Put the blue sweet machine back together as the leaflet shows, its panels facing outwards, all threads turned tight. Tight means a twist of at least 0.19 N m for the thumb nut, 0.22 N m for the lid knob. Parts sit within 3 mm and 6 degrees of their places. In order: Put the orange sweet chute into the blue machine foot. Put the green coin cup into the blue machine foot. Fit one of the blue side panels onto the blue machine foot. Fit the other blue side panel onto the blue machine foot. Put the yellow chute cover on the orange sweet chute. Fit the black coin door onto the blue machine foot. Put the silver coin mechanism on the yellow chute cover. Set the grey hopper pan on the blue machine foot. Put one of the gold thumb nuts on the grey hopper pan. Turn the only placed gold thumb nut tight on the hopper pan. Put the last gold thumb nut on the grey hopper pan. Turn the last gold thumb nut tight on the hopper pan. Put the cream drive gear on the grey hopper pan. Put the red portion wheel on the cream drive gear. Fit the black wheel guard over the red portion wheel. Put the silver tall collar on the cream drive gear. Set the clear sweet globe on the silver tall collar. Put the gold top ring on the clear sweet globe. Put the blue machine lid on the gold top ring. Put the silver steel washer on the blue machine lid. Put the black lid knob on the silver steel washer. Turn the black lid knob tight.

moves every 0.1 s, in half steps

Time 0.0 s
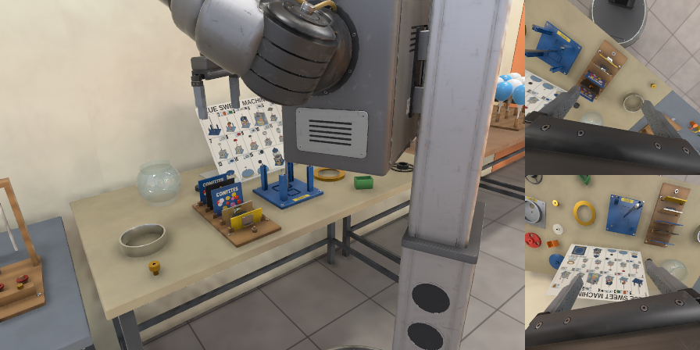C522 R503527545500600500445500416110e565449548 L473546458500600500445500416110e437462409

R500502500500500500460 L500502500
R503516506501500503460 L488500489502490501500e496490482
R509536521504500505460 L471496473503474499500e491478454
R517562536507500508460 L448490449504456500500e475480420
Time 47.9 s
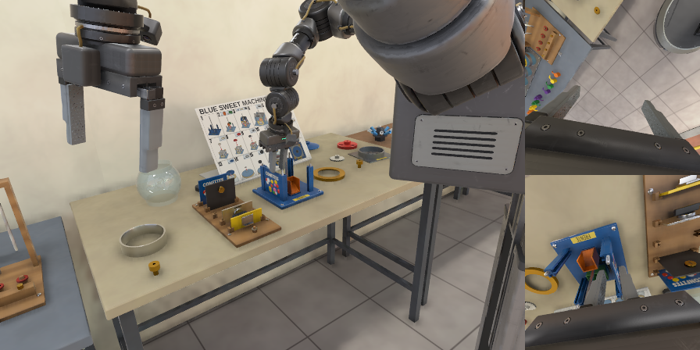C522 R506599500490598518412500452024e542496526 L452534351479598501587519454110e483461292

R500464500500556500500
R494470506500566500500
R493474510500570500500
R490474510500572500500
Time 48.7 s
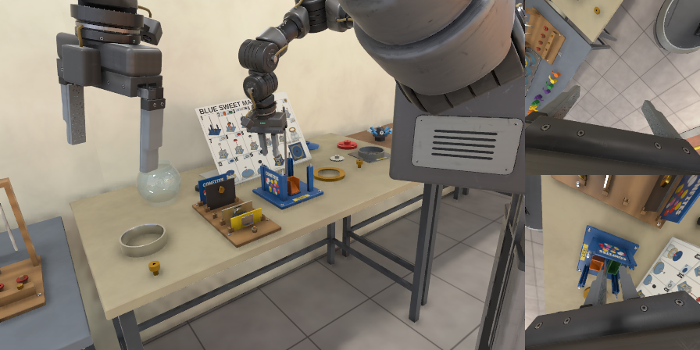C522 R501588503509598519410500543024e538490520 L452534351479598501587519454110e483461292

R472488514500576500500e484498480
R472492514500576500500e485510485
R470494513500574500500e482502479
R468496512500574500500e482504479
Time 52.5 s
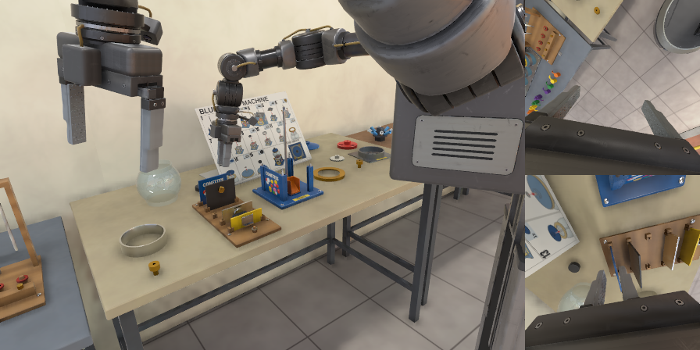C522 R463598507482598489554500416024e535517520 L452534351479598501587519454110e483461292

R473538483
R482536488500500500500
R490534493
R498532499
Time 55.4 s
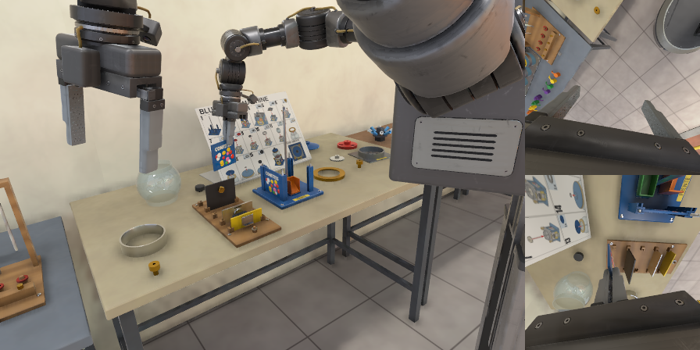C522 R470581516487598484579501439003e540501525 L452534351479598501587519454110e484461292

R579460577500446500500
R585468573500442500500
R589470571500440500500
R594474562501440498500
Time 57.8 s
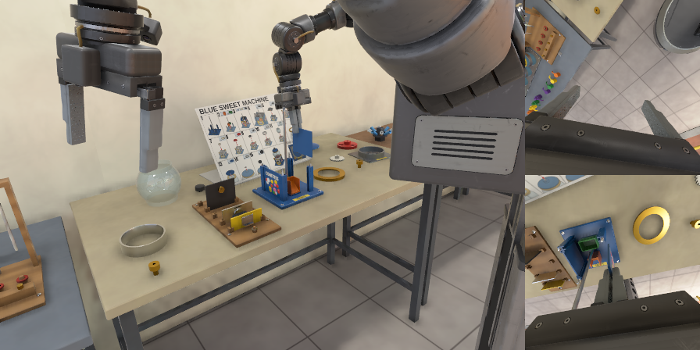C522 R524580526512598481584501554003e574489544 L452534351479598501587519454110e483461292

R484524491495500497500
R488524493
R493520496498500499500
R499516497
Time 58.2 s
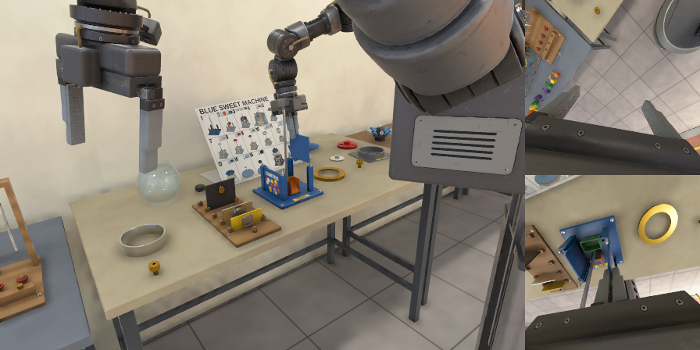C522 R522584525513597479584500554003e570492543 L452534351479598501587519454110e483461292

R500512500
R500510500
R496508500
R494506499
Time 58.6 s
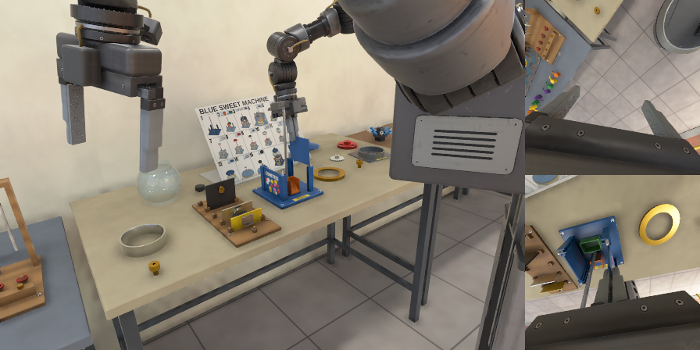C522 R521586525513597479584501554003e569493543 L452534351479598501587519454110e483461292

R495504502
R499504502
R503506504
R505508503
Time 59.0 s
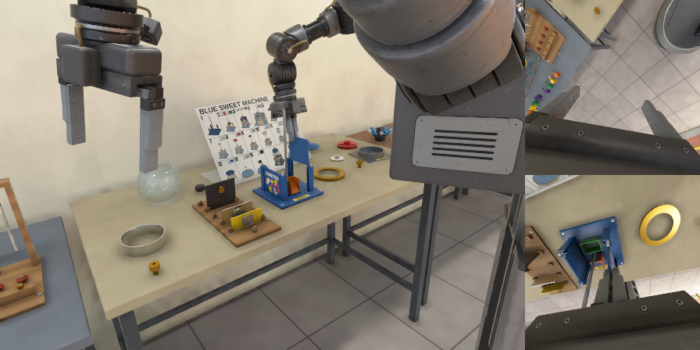C522 R521586525513597479584501554003e569493543 L452534350479598501587519454110e483461292

R504508500504500502500
R502508496505500503500e504492500
Re501492498
R499502497
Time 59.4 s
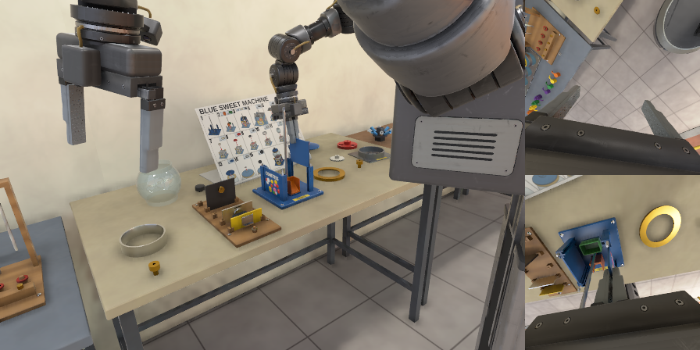C522 R522587525512598481584500554003e569493543 L452534351479598501587519454110e484461292

hold
hold
hold
R502524501
R503548499
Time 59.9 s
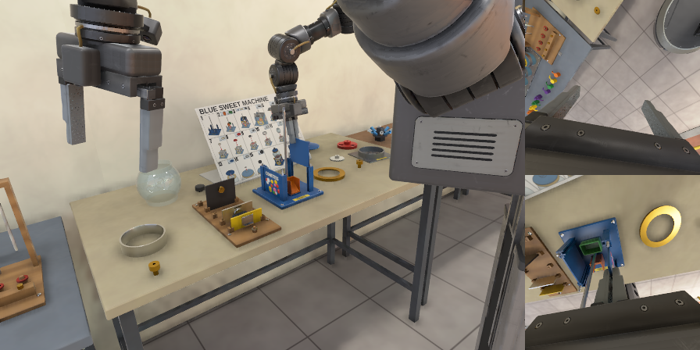C522 R522588525512598481584500554003e569493543 L452534351479598501587519454110e484461292

R501566498
R498568499
R500564500
R502556501
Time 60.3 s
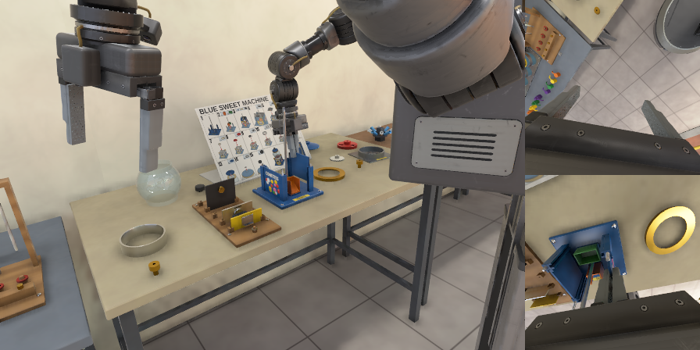C522 R522601525512597481584500554003e566501543 L452534351479598501587519454110e484461292

R500540500
R500528500
hold
R500506500
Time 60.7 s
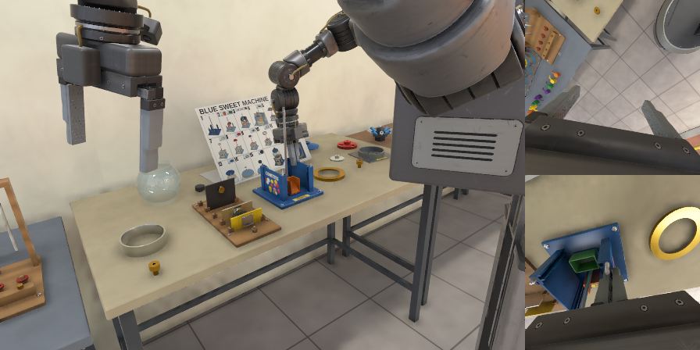C522 R522607525512598481584500554003e565505543 L452534351479598501587519454110e484461292

hold
hold
R500504500500500500511
hold
hold
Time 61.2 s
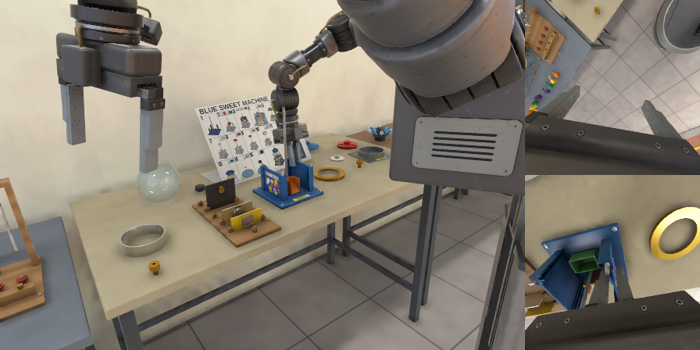C522 R522607525512598481584500554014e565505543 L452534351479598501587519454110e484461292

hold
hold
hold
R498480504 L505512521499490497460
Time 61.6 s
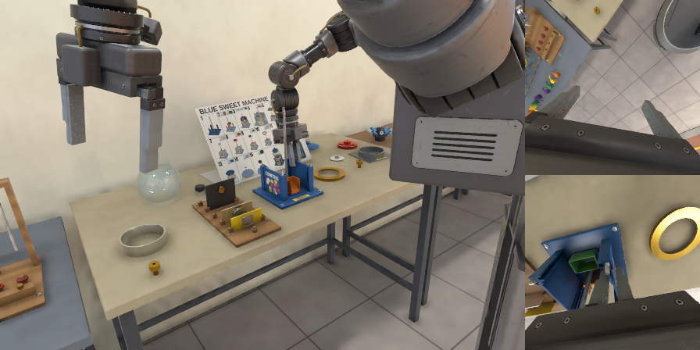C522 R522607525512598481584500554014e565505543 L452534351479598501587519455110e484461292

R495460509 L510524544500482496460
R495444513504502502500 L519538570501478494460
R499442518507504504500e519454503 L524550581501478494460
R500432530512506507500 L526566582499486493460
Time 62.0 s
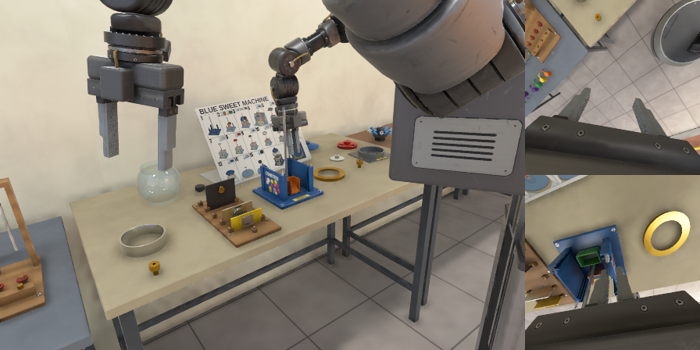C522 R521596527510598484585500553014e568499544 L456542364483599498593516468069e477459304

R502420542516510509500 L523580576501496494460e450512589
R502408551516510509500 L519590565501510494460
R506402553516508509500 L517592552501518494473
R508398545514504508500 L513580539501524494500
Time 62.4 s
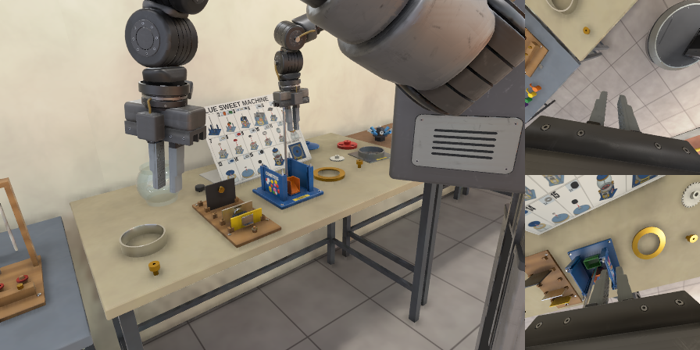C522 R522577537503600495588500548014e576488545 L460559376487599499592511462020e467463321

R509398530515502506500 L506558526503522495500
R511400508513500505500e531440489 L504532514502514496500
R516404488512496504500e531426480
R524412468511492506500e534428480
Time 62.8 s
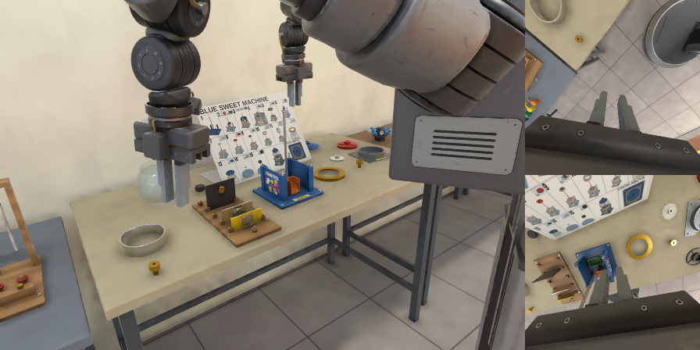C522 R524558538499600503587500549014e583476543 L460565379489599500588509454020e464469324

R531418455511488506500e539430478
R542428452511486506500e547438480 L500500500
R551438457511482506500e555450482
R561444471511480506500
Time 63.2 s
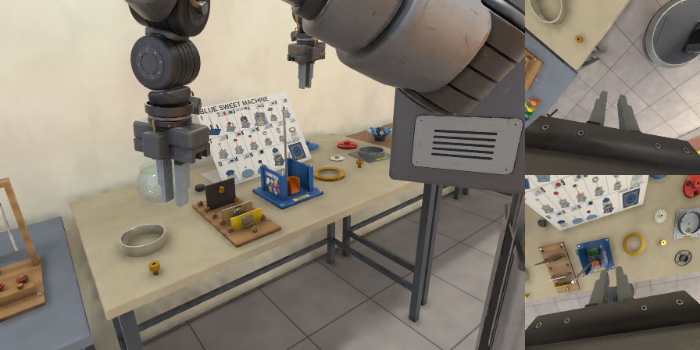C522 R533543529493599511582499558014e593463539 L460565379489599500588510454020e464469324

R563446489512478507500
R557452504510478507500
R543464509508480507500
R523482508
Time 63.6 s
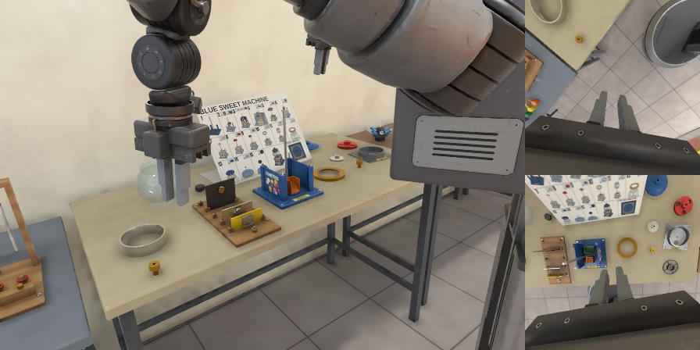C522 R543534530486598516573499568014e608462539 L461564379489599500588510454020e464469324

R507494504
hold
hold
hold
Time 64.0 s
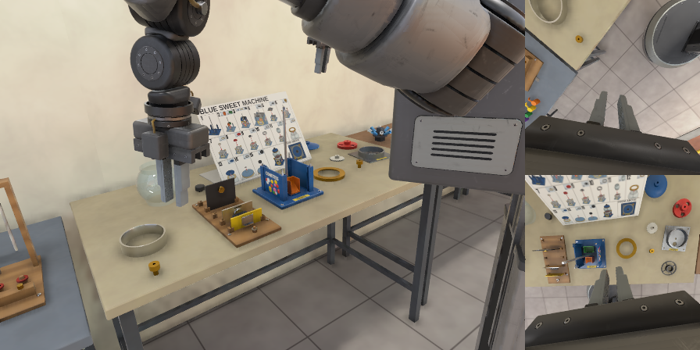C522 R543534530487598516573499569014e609462539 L460565379489599500588510454020e464469324

B500500497
B500500487
B500500471
R502502501 L501502503 B500500456
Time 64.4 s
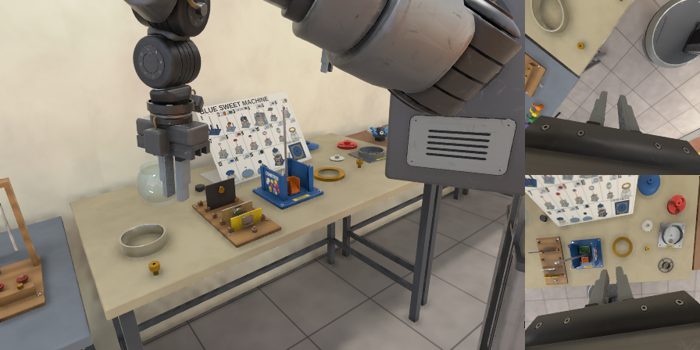C522 R550534532488598517576498565014e615462539 L460565386490599501586510450020e462469329

R504502505 B500500444
L502500505 B500500434
R504502502 B500500427
R503502499 B500500424
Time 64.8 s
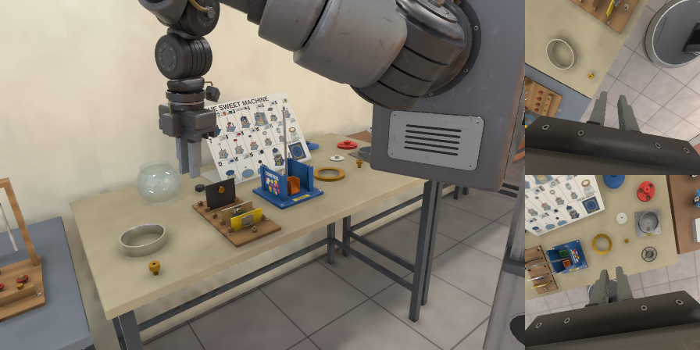C522 R579534538491598519587499549014e641462532 L461564412490599503575510434020e452469354

B500500424
B500500428
B501500433
B501500443
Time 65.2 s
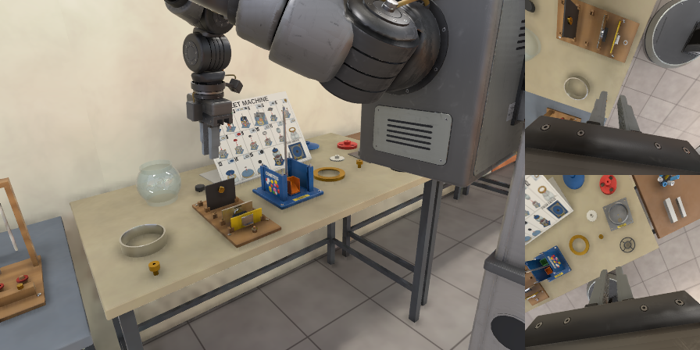C522 R609534538495598520595499530014e670462519 L468564438490599505560510421020e448469384

R498502499 B501500454
B500500469
R496500498 L499502497 B500500485
R494500499 L498502495
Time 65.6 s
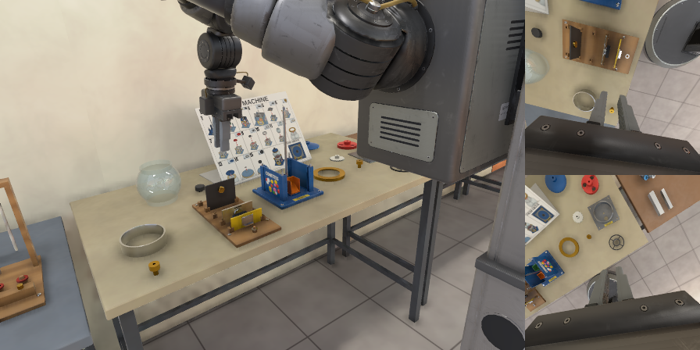C522 R620534536496598521597499523014e682462511 L472564448491599505553510416020e448468399

hold
hold
hold
hold
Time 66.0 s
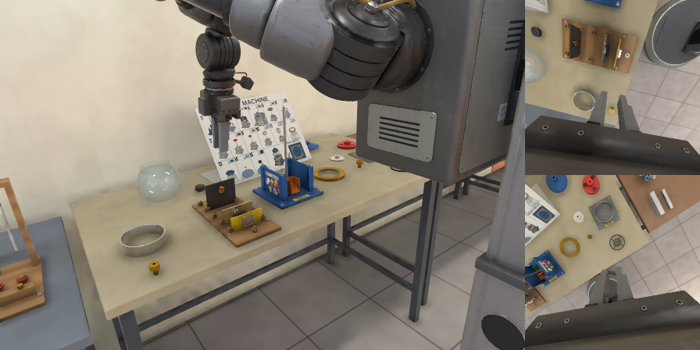C522 R619534536496598521597499523014e681462511 L472565447491599506554510416020e447469398

hold
hold
hold
L510518510498500499500
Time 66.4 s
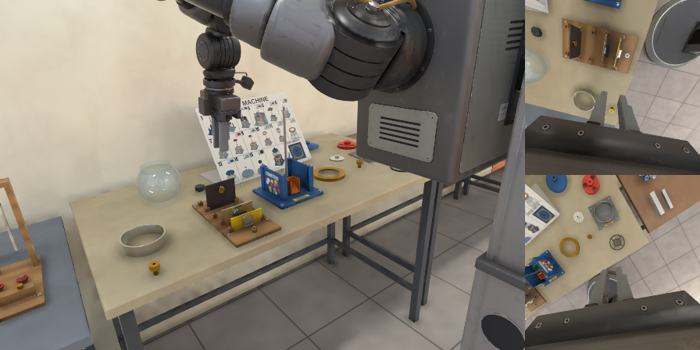C522 R619534536496598521597499523014e681462511 L472565447491599506554510416020e447469398

L524536522497500496500
L539558537497500496500
L548570546497500494500
L554578552497500494500
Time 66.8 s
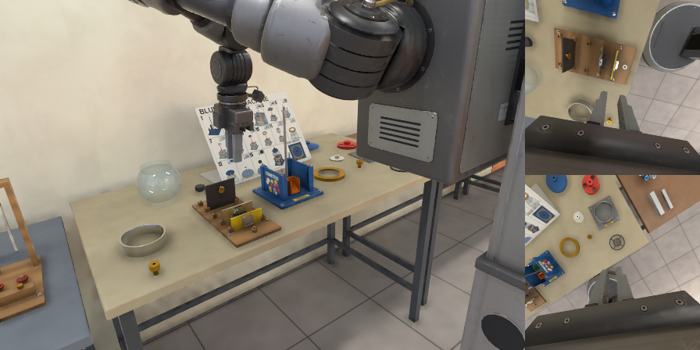C522 R619534536496598521597499523014e681462511 L480576455494600503554506416020e449474410

L554580552497500494500
L553578549497500494500e529554581
L551574545498500492500e530554571
L541560538498500495500
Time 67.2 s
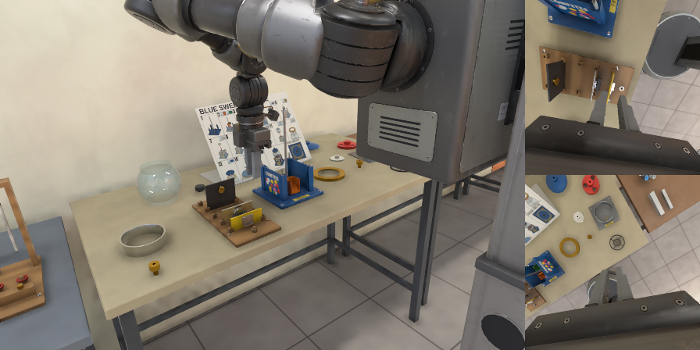C522 R619534536496598521597499523014e681462511 L490591464499600500554501416020e455485426

L529542527499500497500
L515522515
L506512506501500498500
hold
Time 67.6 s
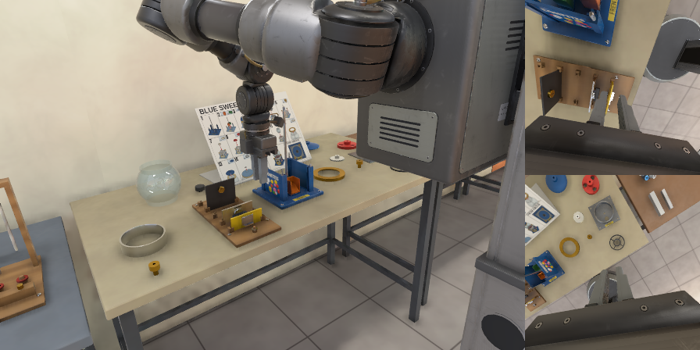C522 R619534536496598521597499523014e681462511 L493595467500600500554500416020e458490431

hold
hold
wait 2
L494526494
L485552490
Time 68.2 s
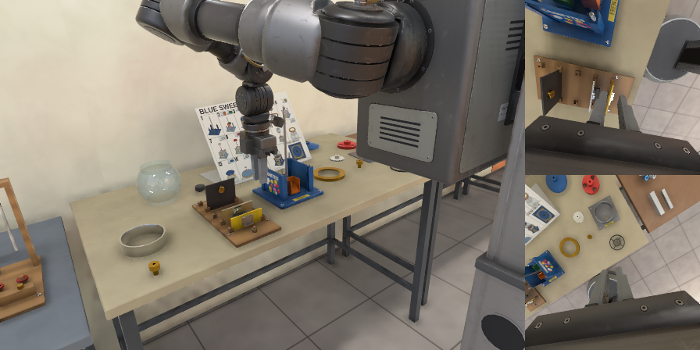C522 R619534536496598521597499523014e681462511 L493596467500600500554500416020e457491431

L479576484498498499500
L478578486e479574489
L483570489e482572488
L489558492e489556492
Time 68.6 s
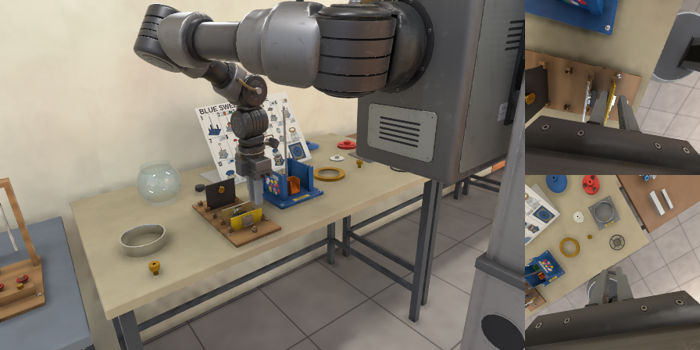C522 R619534536496598521597499523014e681462511 L489610464501600499555499416020e454505430

L496544495e501532503
L499538497e500526504
L502524501
hold
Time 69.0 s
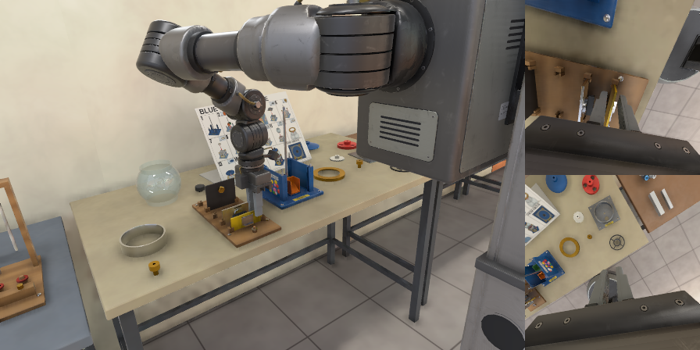C522 R619534536496598521597499523014e681462511 L488618463500600499555499416020e454510430

hold
hold
hold
L500502500500500500480
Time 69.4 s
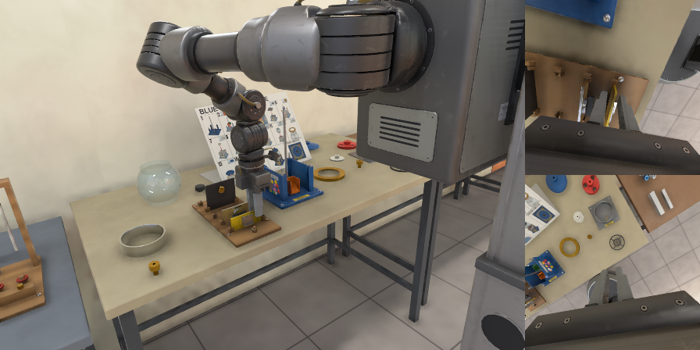C522 R619534536496598521597499523014e681462511 L488618464500600500555500416020e454510430

hold
hold
hold
hold
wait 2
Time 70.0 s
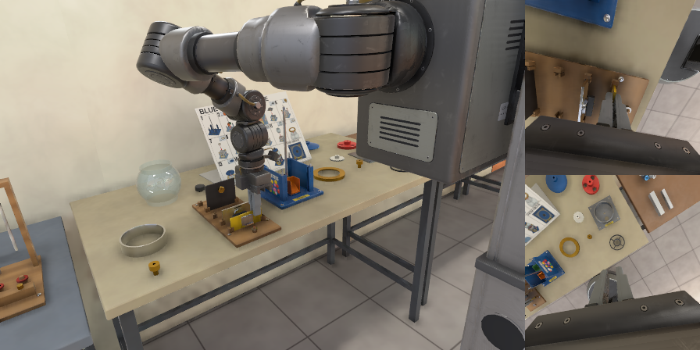C522 R619534536496598521597499523014e681462511 L488618464500600500555499416003e454510430

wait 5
L500486500
L500468500
L502452501
L505446503
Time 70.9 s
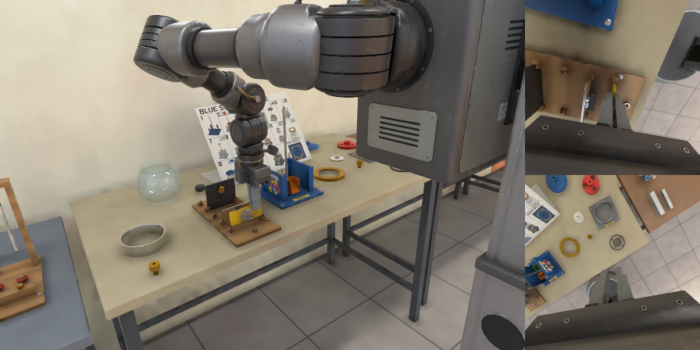C522 R619534536496598521597499523014e681462511 L488612464500600500555500416003e453507429

L519436515
L536430526
L560426537500498500500
L577426544
